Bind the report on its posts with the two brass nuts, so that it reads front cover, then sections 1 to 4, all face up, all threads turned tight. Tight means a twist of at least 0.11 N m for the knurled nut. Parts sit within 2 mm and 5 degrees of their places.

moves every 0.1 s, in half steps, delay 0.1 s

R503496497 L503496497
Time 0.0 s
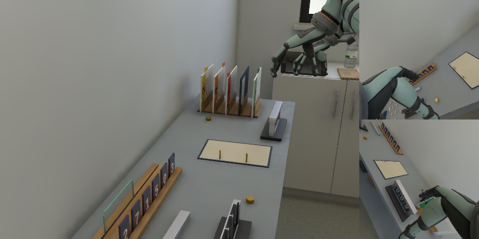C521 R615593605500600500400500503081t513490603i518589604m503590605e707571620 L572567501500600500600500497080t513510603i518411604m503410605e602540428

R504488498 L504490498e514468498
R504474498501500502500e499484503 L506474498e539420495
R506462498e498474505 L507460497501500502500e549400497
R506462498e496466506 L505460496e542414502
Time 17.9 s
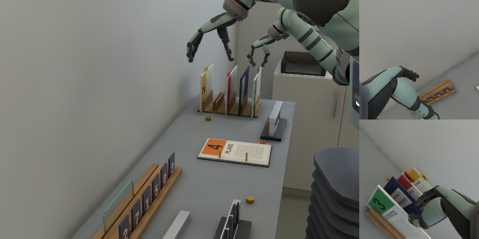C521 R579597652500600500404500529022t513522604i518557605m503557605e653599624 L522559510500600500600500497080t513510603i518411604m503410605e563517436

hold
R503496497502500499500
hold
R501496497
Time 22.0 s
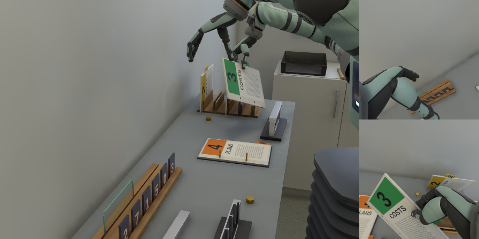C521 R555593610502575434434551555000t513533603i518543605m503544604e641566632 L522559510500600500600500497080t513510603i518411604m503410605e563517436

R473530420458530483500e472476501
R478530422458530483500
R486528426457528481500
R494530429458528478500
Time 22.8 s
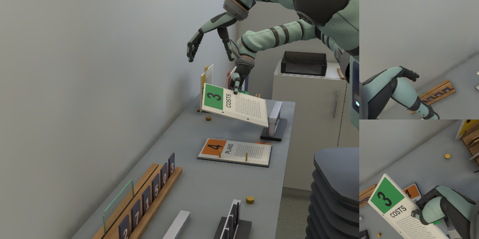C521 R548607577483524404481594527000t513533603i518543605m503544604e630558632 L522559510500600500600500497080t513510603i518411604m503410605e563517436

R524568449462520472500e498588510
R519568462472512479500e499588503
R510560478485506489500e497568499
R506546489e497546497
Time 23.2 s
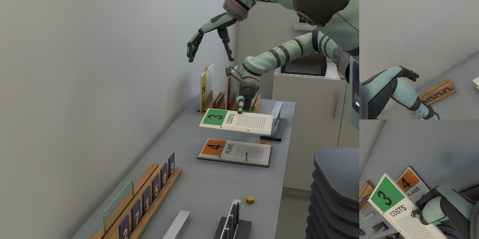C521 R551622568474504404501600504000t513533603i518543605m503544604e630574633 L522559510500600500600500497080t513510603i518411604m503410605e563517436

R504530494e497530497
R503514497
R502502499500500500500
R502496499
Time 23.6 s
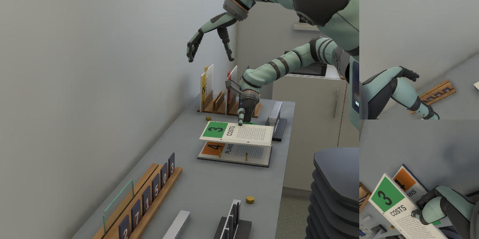C521 R551628567473504404502600503000t513533603i518543605m503544604e630578632 L522559510500600500600500497080t513510603i518411604m503410605e563517436

hold
R501494497503500501500
R500490500513500499500t505535478i497473482
R500490500521500498500
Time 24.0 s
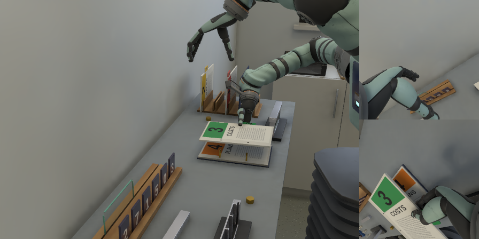C521 R551628568473506404502600506000t513533603i518543605m503544604e629576632 L522559510500600500600500497080t513510603i518411604m503410605e563517436

R501502497516500498500
R501512497
R502510499
hold
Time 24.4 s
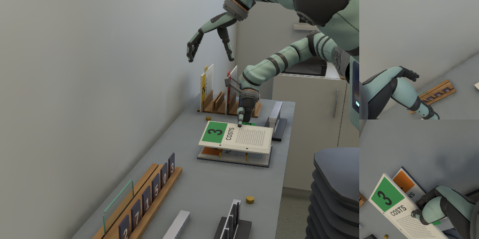C521 R551630568473515405503599515000t513532603i518543605m503544604e627574633 L522559510500600500600500497080t513510603i518411604m503410605e563517436

hold
hold
R503496497
hold
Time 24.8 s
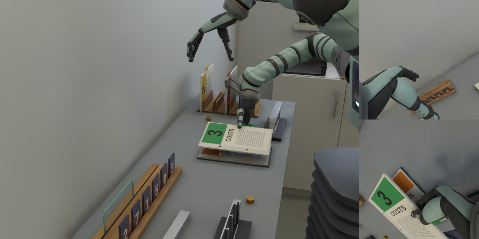C521 R551630568473515405503599515000t513532603i518543605m503544604e627574633 L522559510500600500600500497080t513510603i518411604m503410605e563517436

hold
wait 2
R502496499
R503498501
hold
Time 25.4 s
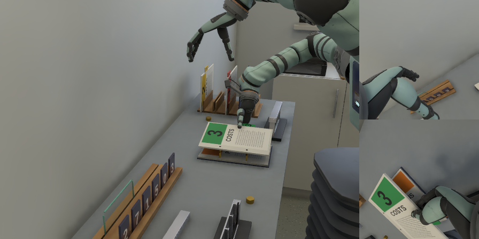C521 R551630568473515405503599515000t513532603i518543605m503544604e627574633 L522559510500600500600500497080t513510603i518411604m503410605e563517436

hold
hold
hold
hold
hold
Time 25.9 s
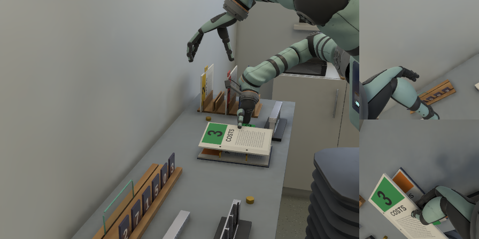C521 R551630568473515405503599515000t513532603i518543605m503544604e627574633 L522559510500600500600500497080t513510603i518411604m503410605e563517436

R501500497497500499500
R500504496495500498500
R501504497496500500500
R502502499
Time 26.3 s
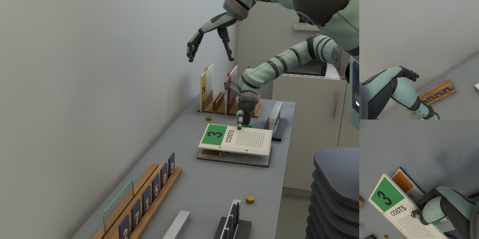C521 R551632568473513404504599512000t513532603i518543605m503544604e627576632 L522559510500600500600500497080t513510603i518411604m503410605e563517436

R501502497
R503502497
R504504498
R502504499
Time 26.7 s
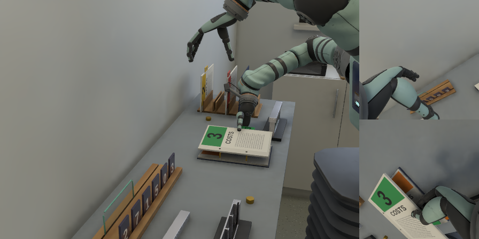C521 R551633568473513404504599512000t513532603i518543605m503544604e627578632 L522559510500600500600500497080t513510603i518411604m503410605e563517436

hold
hold
hold
R504502498
R506508498502500499500
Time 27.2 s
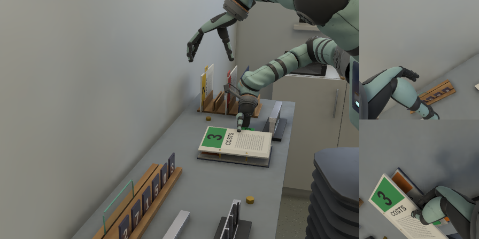C521 R551634568473513404504599512000t513532603i518543605m503544604e627578632 L522559510500600500600500497080t513510603i518411604m503410605e563517436

R503504497507500497500
R500498496516500496500
R500496496512500497500
hold
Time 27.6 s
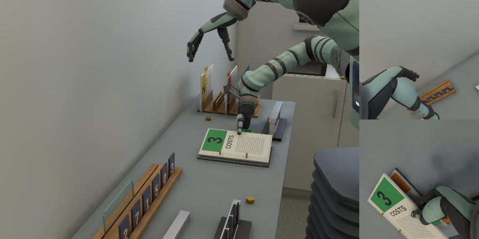C521 R551635567474521406507598520000t513532603i518543605m503544604e625576632 L522559510500600500600500497080t513510603i518411604m503410605e563517436

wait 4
R503496497t504535478i497472481m502487492
hold
hold
R503498497510500498500t503527486i498478487m502490494
R503500497520500496500t501510497i499492497m501497499
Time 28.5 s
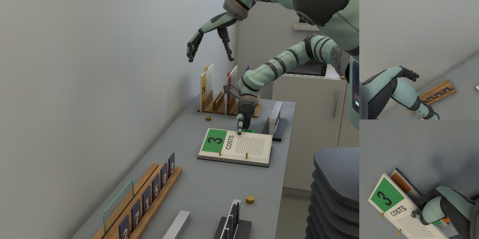C521 R551636567474522406507598521000t512532603i518543605m502544604e624575632 L522559510500600500600500497080t513510603i518411604m503410605e563517436

R501498497522500495500t500499500i500501500m499500500
R501494497521500493500t500499500i500501500m499501500
R501494497519500494500t500498499i500501499m499502499
R503496501518500497500i500502499m500502499
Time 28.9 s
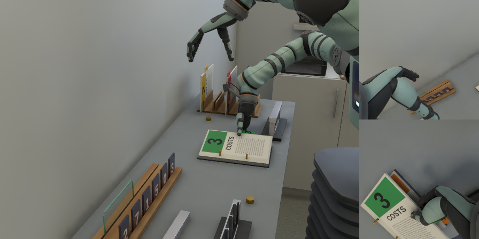C521 R551636567475538411511592536003t512530604i518545606m502546605e620572632 L522559510500600500600500497080t513510603i518411604m503410605e563517436

R503500512512500497500t500495500i500507500m500506500
R507502521t500491501i500512500m500510501
R509500531t500494502i500512500
R508494540t500497501i500506500m501506500
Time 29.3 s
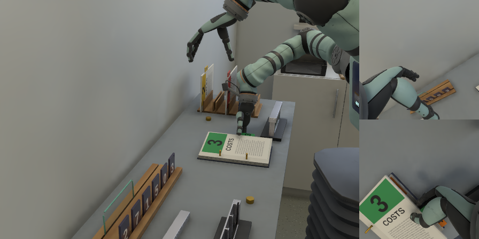C521 R551637571476544414513590543018t512524604i518554605m502554605e621568632 L522559510500600500600500497080t513510603i518411604m503410605e563517436

R509484548503494503500i500501500m501503499
R510470556508488503500t501500500i500498500m502502500
R508446566513478505500m501500500
R504424572518470508500m500498500
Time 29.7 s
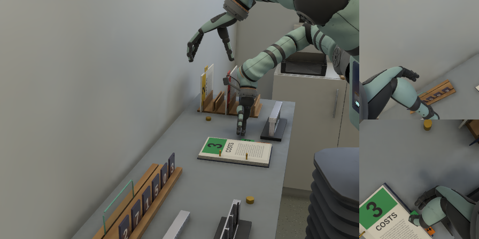C521 R553633583481548414508588547023t512522604i518557605m504559605e624554631 L522559510500600500600500497080t513510603i518411604m503410605e563517436

R497412571522466506500
R489408567523466508500
R482406566522466510500
R478408566524468510500
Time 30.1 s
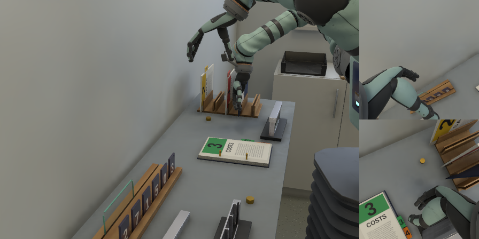C521 R552614600499561421489579561022t513522605i518556605m503557605e624536625 L522559510500600500600500497080t513510603i518411604m503410605e563517436

R474412567524468510500
R470416569524470512500
R468418568525470513500
R467420572525468513500
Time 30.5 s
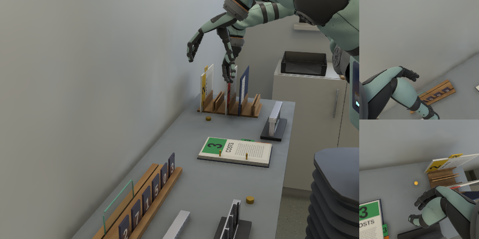C521 R545595615511575434467565568022t513522605i518556605m503557605e623541627 L522559510500600500600500497080t513510603i518411604m503410605e563517436

R468428578526470515500
R462434576527468517500
R462442576529464518500
R464450576530462520500
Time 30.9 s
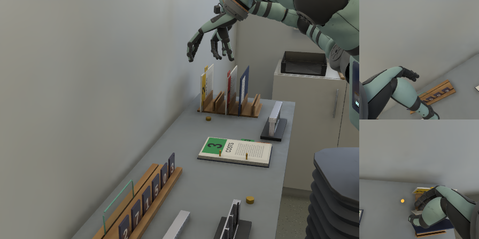C521 R537580634515587453443546568022t513522605i518556605m503557605e614556630 L522559510500600500600500497080t513510603i518411604m503410605e563517436

R469464576531462522500
R477480575529462523500
R484500572528462521500e480542498 Le497504503
R492522564528462521500
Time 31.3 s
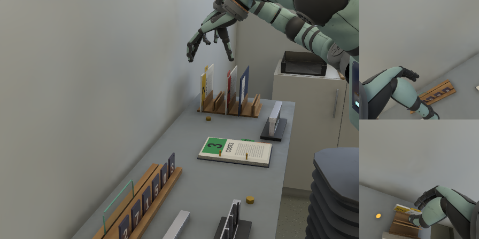C521 R531574653510597477419522554022t513522605i518556605m503557605e607563629 L522559510500600500600500497080t513510603i518411604m503410605e563517436

R499552555527462519500
R507574543526464515500
R509574527517476510500
R505562511509488505500
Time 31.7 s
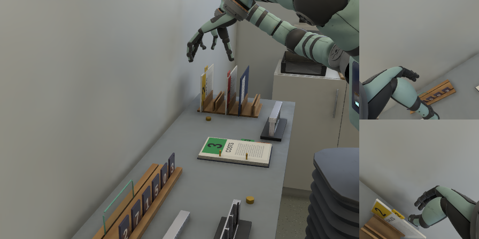C521 R531587665501600497405502532022t513522605i518556605m503557605e612575630 L522559510500600500600500497080t513510603i518411604m503410605e563517436

R503546501505496502500
R503530497
R502514495
hold
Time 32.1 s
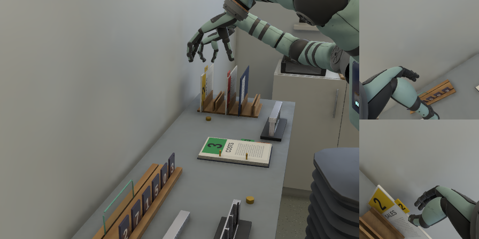C521 R531597666500600500404500529022t513522605i518556605m503557605e614581630 L522559510500600500600500497080t513510603i518411604m503410605e563517436

hold
hold
R500526500t500505500i500496500m500496500
R498554501
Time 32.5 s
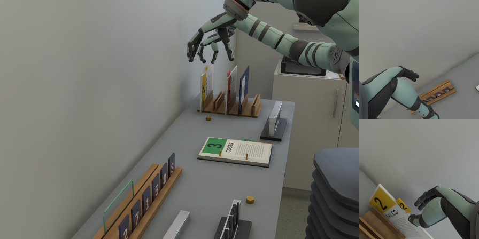C521 R531600666500600500404500529020t513523605i518556605m503556605e614582630 L522559510500600500600500497080t513510603i518411604m503410605e563517436

R498552501500498500500t500505500i500496500m500496500
R502534499t500505500i500496500m500496500
R503516497500500500500t500504500i500496500m500496500
R503504497t500505500i500496500m500496500
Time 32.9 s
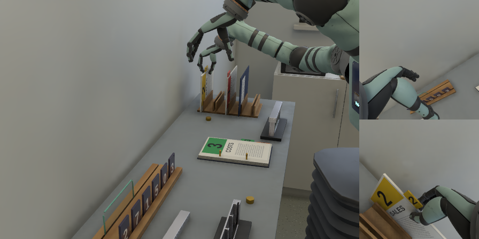C521 R530609667500600500404500529008t513529605i518550605m503550605e615587629 L522559510500600500600500497080t513510603i518411604m503410605e563517436

Rt500505500i500496500m500496500
Rt500505500i500495500m500496500
Rt500502500i500495500m500495500
Rt500509497i500495498m500498499
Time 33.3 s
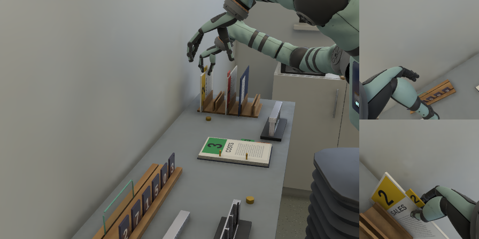C521 R530609667500600500404500529002t513532605i518546606m503547606e615587629 L522559510500600500600500497080t513510603i518411604m503410605e563517436

Rt503525488i499486493m501494496
Rt505538476i498478487m501489493
Rt506539473i498475484m501487492
Ri498474484m500486492
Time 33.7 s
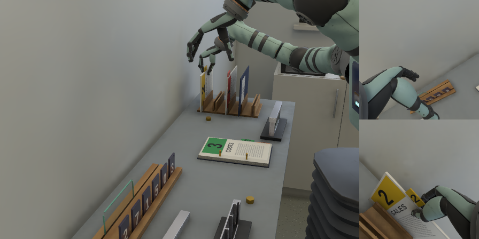C521 R530609667500600500404500529000t513535604i518546605m503547605e615587629 L522559510500600500600500497080t513510603i518411604m503410605e563517436

hold
hold
R503494497
R503492497e492506497
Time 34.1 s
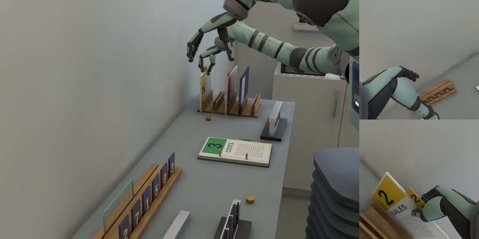C521 R530609667500600500404500529000t513535604i517546605m504546605e615587629 L522559510500600500600500497080t513510603i518411604m503410605e563517436

hold
hold
hold
R504484498
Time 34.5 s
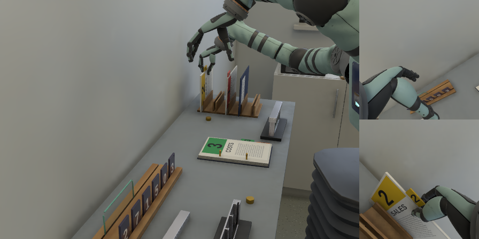C521 R530609667500600500404500529000t513535604i517546605m504546605e614588629 L522559510500600500600500497080t513510603i518411604m503410605e563517436

R504470498
R503450497
R501432493499502498500
R489412474490508496500
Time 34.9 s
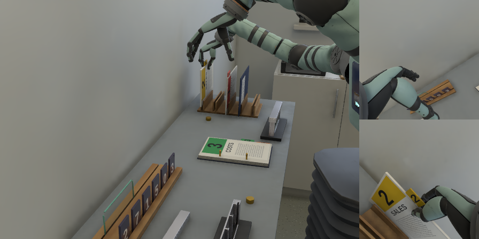C521 R530599666500600499404501529000t513535604i517546605m504546605e613582630 L522559510500600500600500497080t513510603i518411604m503410605e563517436

R476402454480518493500
R470412432471526488500
R467428416463530485500
R473446409461532484500
